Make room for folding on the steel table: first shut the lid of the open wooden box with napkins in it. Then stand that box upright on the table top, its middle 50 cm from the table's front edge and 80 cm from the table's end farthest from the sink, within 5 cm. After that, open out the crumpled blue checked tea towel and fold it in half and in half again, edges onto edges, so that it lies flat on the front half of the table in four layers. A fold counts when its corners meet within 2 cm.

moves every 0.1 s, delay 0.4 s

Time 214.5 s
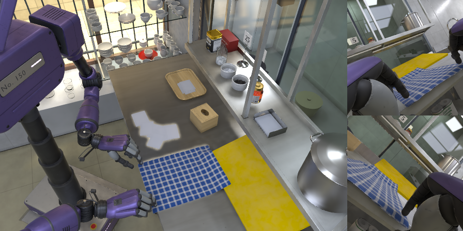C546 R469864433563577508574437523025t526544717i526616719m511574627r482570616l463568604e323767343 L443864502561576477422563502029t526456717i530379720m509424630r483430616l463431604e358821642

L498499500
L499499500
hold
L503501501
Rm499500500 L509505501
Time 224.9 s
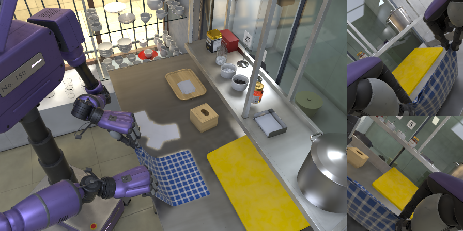C546 R474812431538592513582460541000t526567719i529593721m511579609r483575598l461573589e338704332 L450812496540592498410539517000t526433719i529407721m511421609r482424598l461427589e377825606

R527502511497501501500e540488528 L532500510497502510500e523493498
R528500512497502501500e541488531 L533499511497502510500e525492499
R528499512496502501500e539491533 L532499512497502509500e524492499
R529499512496502501500e538493534 L532499513497501508500e522492500
R529501513496502501500e536494535 L533500514497501507500
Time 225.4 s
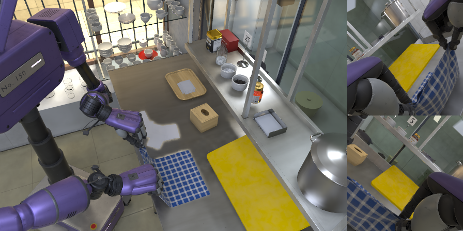C546 R484814434536593510583463541000t526567719i529593721m511579609r483575598l461573589e349700339 L459813499528596495406528519000t526433719i529407721m511421609r482424598l461427589e383823605

R529500513e535497536 L534501513498501507500
R528501513497501500500e534498538 L533501512498501507500
R529503512496502500500e532501539 L532503512497500507500
R528505512496502500500e531507539 L532506513498500507500
R527507512497502499500e525518532 L531509513498500505500
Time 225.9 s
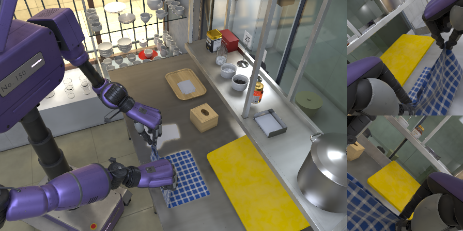C546 R498815439533594505586468541000t526568719i529593721m511579609r483575598l461573589e363694352 L474814504510599491403512522000t526433719i529407721m511421609r482424598l461427589e391820606

R524510510e522529527 L528510511498500503500
R519515508498501498500e516536520 L521515509499500501500e506497500
R516515507e512541515 L518516508499499499500e503499502
R512515506e509540512 L514515506e501500500
R509511505e507535511 L510511505e502499502
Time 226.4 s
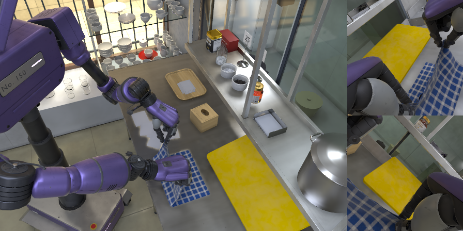C546 R514819445530596499587473541000t526568719i529593721m511579609r483575598l461573589e377690369 L491818510494599488403497524000t526433719i529407721m511421609r482424598l461427589e401816607

R504505503 L504506503
R500501501
L499499501
hold
hold
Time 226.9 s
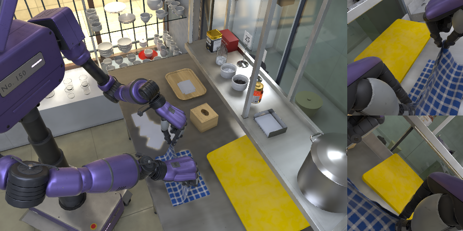C546 R523827448530595498587473541000t526568719i529593721m511579609r483575598l461573589e382703377 L499826513492599487403496524000t526433719i529407721m511421609r482424598l461427589e402815610

hold
R497502499
R496502499
hold
hold
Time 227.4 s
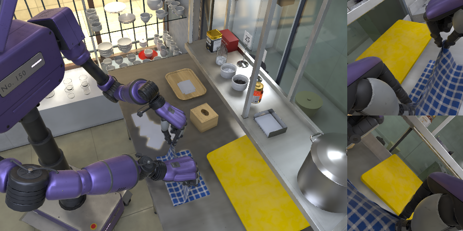C546 R523827448532595498587472541000t526568719i529593721m511579609r483575598l461573589e381705375 L499826513493599487403497524000t526433719i529407721m511421609r482424598l461427589e401816611

hold
hold
hold
hold
hold
hold
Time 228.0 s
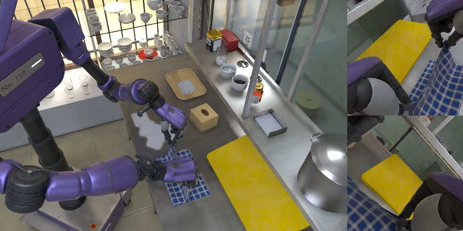C546 R522827448532595498587472541000t526568719i529593721m511579609r483575598l461573589e381706375 L499826513494599487403497524000t526433719i529407721m511421609r482424598l461427589e401816611

R492495498 L493493498
R486489496 L487488496
R480484494 L481482494
R476484493 L477481493
R474486492 L475483492
R472490491 L474487491
R471494491 L472491490
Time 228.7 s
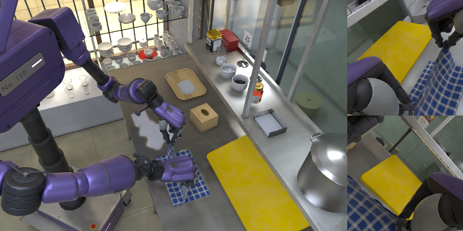C546 R518822446533595498587471540000t526568719i529593721m511579609r483575598l461573589e378703369 L495822511494599486403497524000t526433719i529407721m511421609r482424598l461427589e400816609

R470498492e494491493 L473494490
R475501494 L477497492
R482502496 L483499495
R489504498 L491501497
R495503500
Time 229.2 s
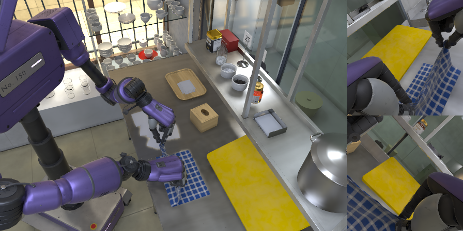C546 R505816441533594498587470540000t526568719i529593721m511579609r483575598l461573589e368700357 L481816506495599486403498523000t526433719i529407721m511421609r482424598l461427589e397817605

L499500501
hold
R498499501500500501500
hold
hold
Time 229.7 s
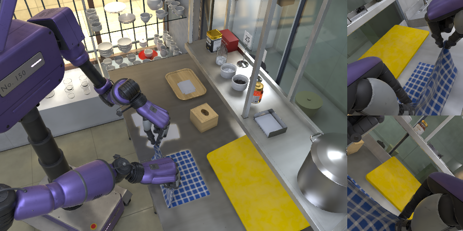C546 R500817440532595498587471540000t526568719i529593721m511579609r483575598l461573589e366699354 L477816505494599487403497524000t526433719i529407721m511421609r482424598l461427589e396818604

hold
hold
hold
hold
hold
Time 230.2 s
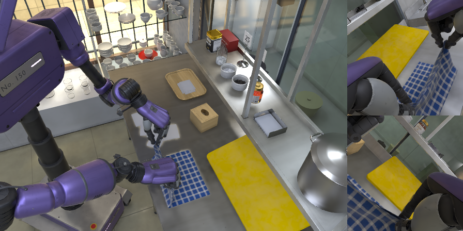C546 R500817440531595498587472540000t526568719i529593721m511579609r483575598l461573589e366698355 L477816505494599487403497524000t526433719i529407721m511421609r482424598l461427589e396818604

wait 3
R506501503 L506500503
R514503506 L514502506
R520506509 L522505509
R523507510 L525507510
R522510509 L523510509
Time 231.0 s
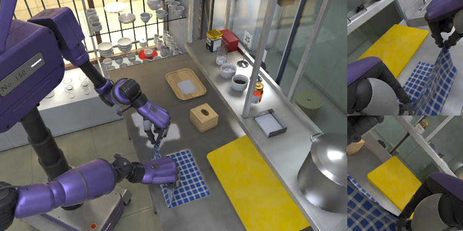C546 R501817440532595498587472540000t526568719i529593721m511579609r483575598l461573589e367698355 L478816505494599487403497524000t526433719i529407721m511421609r482424598l461427589e396818604

R520513508 L520514508
R518517508e518525526 L519517508e503499501
R517519508e517528525 L518519508e503499506
R517519508e516529526 L518520508
R516517507e514529525 L517518508
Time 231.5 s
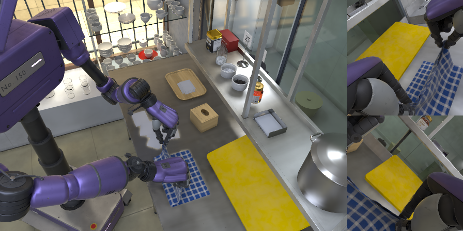C546 R512822444530596498587474541000t526568719i529593721m511579609r483575598l461573589e374699365 L489820509492599487403495525000t526433719i529407721m511421609r482424598l461427589e400816606

R513515506e512528523 L514514506
R509510505e508524518 L510510505
R503505503e507519514 L504505503
Re505514510
hold
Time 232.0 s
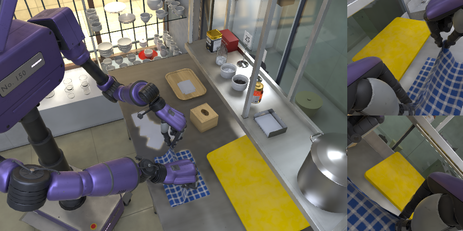C546 R523833448530595498587474541000t526568719i529593721m511579609r483575598l461573589e383708377 L500832513492599487403495524000t526433719i529407721m511421609r482424598l461427589e400816612

L498499500
hold
hold
R498501501 L499499500
L499499500
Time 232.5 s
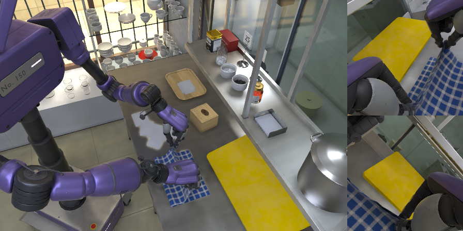C546 R525834449531595498587472540000t526568719i529593721m511579609r483575598l461573589e383711378 L502833514493599486403497524000t526433719i529407721m511421609r482424598l461427589e399816613

hold
hold
R497501501
hold
R497500501
hold
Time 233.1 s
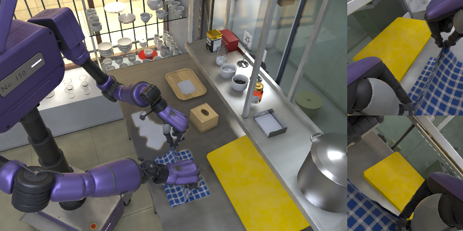C546 R525834449531595498587472540000t526568719i529593721m511579609r483575598l461573589e383712378 L502833514494599487403497524000t526433719i529407721m511421609r482424598l461427589e399816613

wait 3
R503508503 L505507503
R509516505 L511515505
R514524507 L516522507
R517525507 L519524508
R516525507 L519523508
R513524506499501499500 L518522508
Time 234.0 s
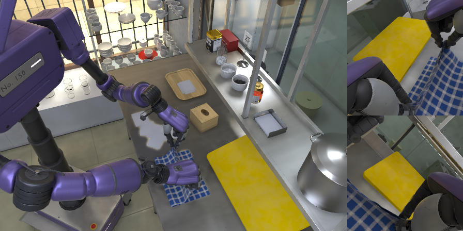C546 R526836450531595499587472541000t526568719i529593721m511579609r483575598l461573589e383713379 L503835514494599487403497524000t526433719i529407721m511421609r482424598l461427589e399816613

R511520505 L515520507
R510516505 L512518506
R507514503 L510516505
R505514502 L509515505
R504513502 L508514505
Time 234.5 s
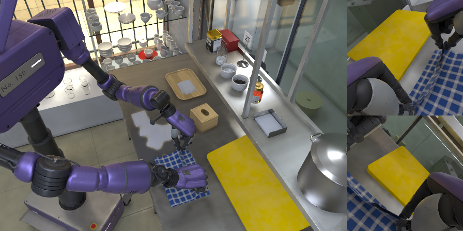C546 R535851453529596499587474541000t526568719i529593721m511579609r483575598l461573589e390721396 L513848518492599487403495525000t526433719i529407721m511421609r482424598l461427589e400816615

R503510502 L507512504
R499506500 L504506502
L500501501
hold
R492503498500501500500
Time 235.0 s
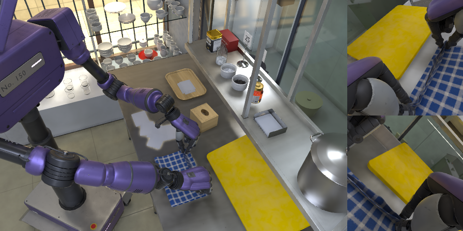C546 R541859455529596499587474541000t526568719i529593721m511579609r483575598l461573589e393729409 L519857520492599487403496524000t526433719i529407721m511421609r482424598l461427589e400815616

hold
hold
hold
hold
hold
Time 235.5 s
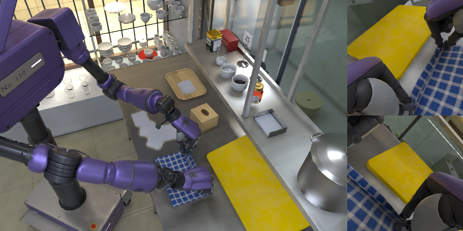C546 R543859456530595499587473541000t526568719i529593721m511579609r483575598l461573589e393730413 L520858520493599486403497524000t526433719i529407721m511421609r482424598l461427589e399816616

hold
hold
R490502499t501514496i502485495l500500501 L500499499t501484495i502514496l500500501
Rt501506497i501495498m500499503r499499503l501499503 L501499497t501492497i501506498m500501503r500501503l501501503
R490501500t500494499i499507499m500499507r500497510l502497509 L502499496501500499500t500505498i499492500m500502512r500505510l501502506
R490501500t500486499i498516499m500498517r500494512l502495510 L502499496t500512499i498482501m500505514r500504515l502504513
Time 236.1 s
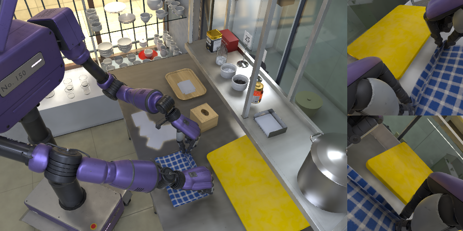C546 R543859456530595498587473541000t526568719i529593721m511579609r483575598l461573589e393730413 L520859520494599486403497524000t526433719i529407721m511421609r482424598l461427589e399816616

R490501500t500485500i497518501m500499511r500497513l501497511 L501498495t500513499i498481500m500501515r500503512
R490501500t500490500i498513500m500500505 L501498496i498482501r500501508
R490501501t500497500i499504499m500500504r500500504l501500503 L502498496500500499500t500504500i499496499m500500504l501500503
R490502501m500500504r500500502l501500502 L502499496m499500502l501500502
R490503501500500499500 L502499497
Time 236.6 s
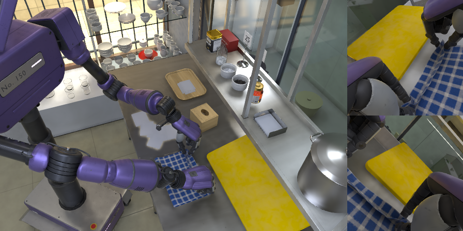C546 R544858456530595499587473541009t526557717i527606720m511577624r483570610l463568600e394730414 L521859518494599488403497524007t526443718i527394721m511425624r482429612l462431601e401815614

R490503501501500497500m499500503 L502498498t500499500
R488506502502500496500 L503498499
R490506501503500495500 L502499500500500499500
R492505501503500493500 L502499501
R494504500504500493500i501500500 L503499502
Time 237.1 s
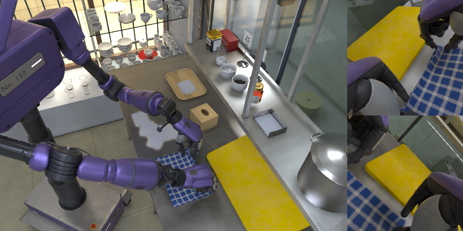C546 R544857458531595499587472541014t526553717i527610719m511577628r483570615l463568604e394730414 L523859516495599488403498524014t526447718i527390720m511424629r483430616l463431604e402815612

R495505501504500492500m499500500 L504499502
R498503499504500492500 L504499501
R497503501504500492500 L503499501
R499500500504500491500m499500500 L503498501
R498501501503500491500i501500500 L503498501
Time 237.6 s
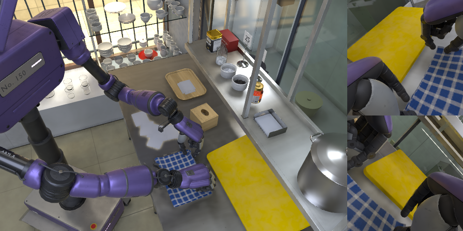C546 R545856460542591502583461539014t526553717i528610719m510577630r483570615l463568604e384750402 L525858516495599488403498524013t526446718i527390720m511424630r483430616l463431604e403814612

R500500500503501491500m499500500 L504498501
R500500500503501491500m498500500 L504499502i501500500
R500500500503501491500i501500500 L504499502
R500499499503501491500m498500500 L503499502m499500500
R499499500503501492500i502501500 L503499501
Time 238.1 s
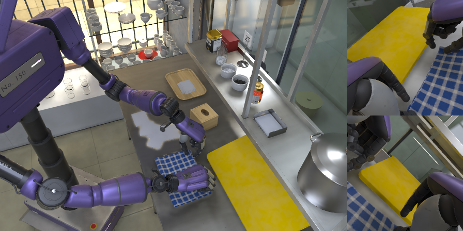C546 R546856460552585507578450538014t526553717i529610719m509577630r483570615l463568604e376765401 L527858517495599488403498524013t526446718i527390720m511424630r483430616l463431604e405814611

R500498500503501492500 L503499501
R500498500502501492500m499499500 L503499501m499500500
R499499500502502492500i501501500m499499500 L503498502i501499500
R499499501502502492500i500501500m500499500 L503498502
R499498502502501492500i499501501 L504498502m498500500
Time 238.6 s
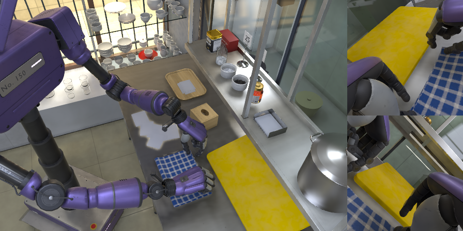C546 R548855460563576512570437535013t526553717i532609719m507577630r483570615l463568604e367782410 L530858517495599488403498524013t526446718i528390720m510424630r483430616l463431604e407813611

R500496502502501493500i498501501m501500499 L505498501i501499500
R501493502501502498500i497500500m501500499 L504494501m498500500
R502487503498501504500m502500500 L502488501i502499500
R503482503496501509500e525468489 L500485501i500499500
R502482503496500512500i499500500e530458483 L499485501i500499500m499500500
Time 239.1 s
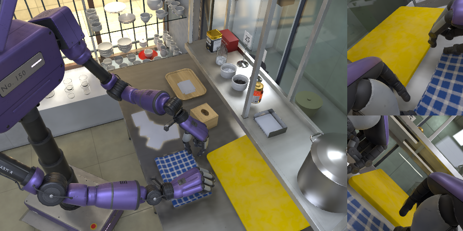C546 R550854461572568515561428532014t526553717i532611720m507576631r483570615l463568604e365787419 L533858518495599488403498524013t526446718i530391720m508424630r483430616l463431604e408812611

R501486503496499512500e534453486 L500487501
R500490505497499511500 L501488501i500499500m499500500
R499491505497499511500 L500488501m498500500
R498491505497498510500e538440504 L500488501i501499500
R496493503497498510500e537440511 L500488501
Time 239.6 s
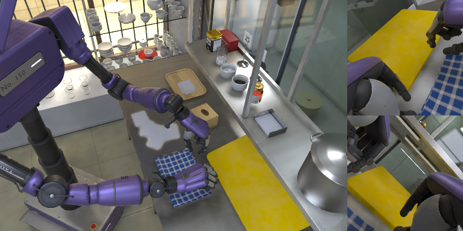C546 R552849462564576510570437533013t526553717i530610719m510576630r483570615l463568604e368782414 L534852518496599488403499524013t526446718i531391719m507423630r483430616l463431604e410811610

R492496505497498511500e536438515 L499490501i501498500m498501499
R490493504498499510500m499500500e532440515 L499491501i501498500m498501499
R489488506500500509500e529441518 L498491502m497501499
R487482504500500508500e525442516 L496490502500501500500
R480476500501501505500i501500500m499500500e513458495 L492489504500502499500
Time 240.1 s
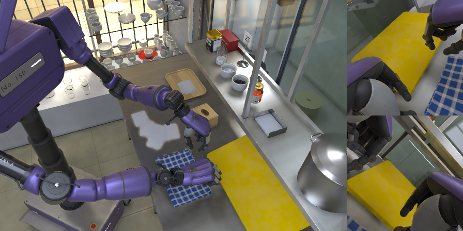C546 R553846462549587504579453539013t526553717i530611719m510576630r483570615l463568604e382755405 L534846518496599488403499524013t526446718i533392719m505423631r483430616l463431604e412809610

R470472499501500503500e501473474 L488489507500502498500
R460479498500498503500i499500500m498500500e492481467 L484488508500503498500
R456487493499497503500i499500500 L481488509501504498500
R453493488 L482490512501504498500
R449497485497496503500i501500500m499500500 L481490512501504499500
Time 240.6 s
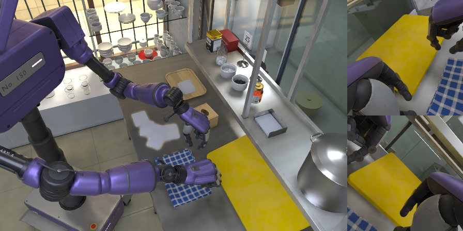C546 R549842457539592502585463537013t526553717i530610719m508576630r483570615l463568604e387741401 L533842520497599488403500525012t526446718i535392719m504424630r483430616l463431604e412809612

R447495483499496504500m498500500 L479488511501504499500
R447493483500497505500 L478486512501504498500
R449493484500497506500i500501500m498500500e485473470 L478488513501504499500
R449494486i501501500m498500500e487470473 L479489513501504499500
R449493484501498507500m497500500 L480489513501504499500
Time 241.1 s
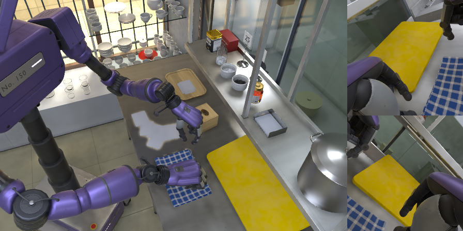C546 R528831448538593502586464535013t526553717i531610719m507576630r483570615l463568604e373740372 L523835525502599489405505532012t526446718i535392719m504424630r483430616l463431604e406811621

R448493483501498508500i501501500 L479489512501504499500
R448491483501498507500i501501500m497500500 L479488512501504499500
R449491483501498507500 L479489513501504499500
R450492483501499507500e481470479 L479489512501504499500
R454492484501499507500 L481489511501504499500
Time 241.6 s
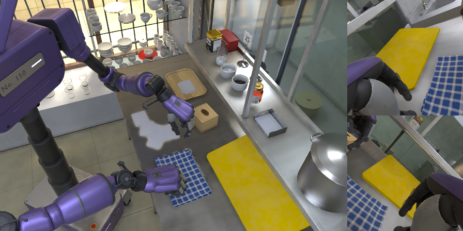C546 R499824435534594503588467535013t526553717i534608719m504576631r483570615l463568604e352734346 L511828532507599490409511539012t526446718i535392719m504424630r483430616l463431604e398812634

R460492486 L483490511501504499500
R469495490 L487493509
R478498495500499505500 L492497506501502501500
R489500500 L496499502501501501500
hold
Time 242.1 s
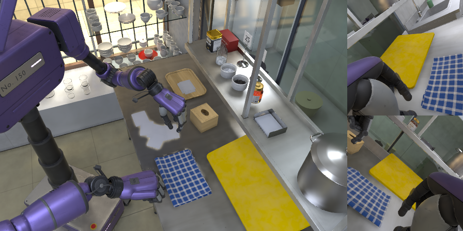C546 R477818425530595504589470535012t526553717i536608719m503576631r483570616l463568604e336727333 L502822537512599490412515545012t526446718i535392719m504424630r483430616l463431604e393812642

hold
hold
R498499501
hold
R499498501 L499499501
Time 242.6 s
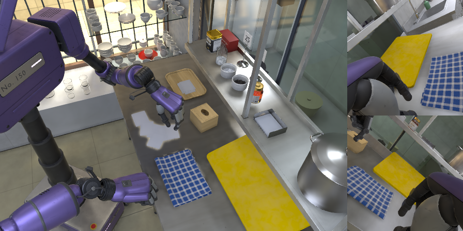C546 R470817422526596505590474535012t526553717i536608719m503576631r483570616l463568604e329723329 L499821539512599490413515547012t526446718i535392719m504424630r483430616l463431604e391811646

R498498501
R498498501
hold
L499499500
hold
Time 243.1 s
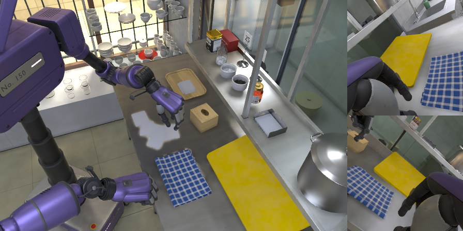C546 R470817423526597505590474535012t526553717i536608719m503576631r483570616l463568604e330721329 L499821540511599491413514547012t526446718i535392719m504424630r483430616l463431604e392811646

hold
hold
hold
hold
hold
hold
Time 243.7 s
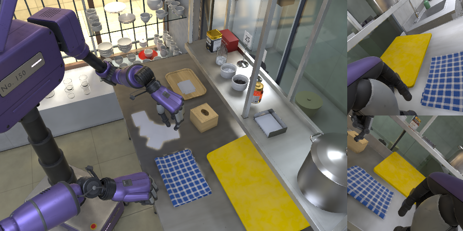C546 R470816422526597505590475535012t526553717i536608719m503576631r483570616l463568604e330721329 L499821539511599491413514547012t526446718i535392719m504424630r483430616l463431604e392811646

hold
hold
hold
hold
hold
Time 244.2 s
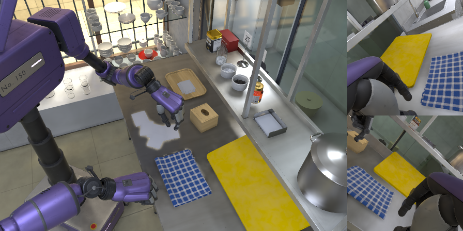C546 R470816422526597505590475535012t526553717i536608719m503576631r483570616l463568604e330721329 L499821539511599491413514547012t526446718i535392719m504424630r483430616l463431604e392811646

hold
hold
hold
hold
hold
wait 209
done
